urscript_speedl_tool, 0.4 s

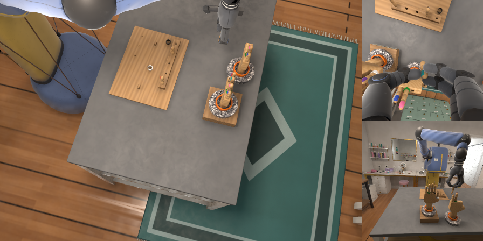R 173 1093 681, 0 100 0, 9 0 100, 1, tips 0 -14 158, 15 10 160, -15 10 160. Base. Camera 2147, 1 96 29, 100 -1 0

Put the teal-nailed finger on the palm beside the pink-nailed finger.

speedl(in_tool([-0.195, -0.014, -0.062, 0.03, -0.09, 1.75]), a=5)
rq_move(254)
set_thumb([0.000, 0.000, 0.000])
set_index([0.000, 0.000, 0.000])
set_middle([0.000, 0.000, 0.000])
set_base([0.000, 0.000, 0.000])
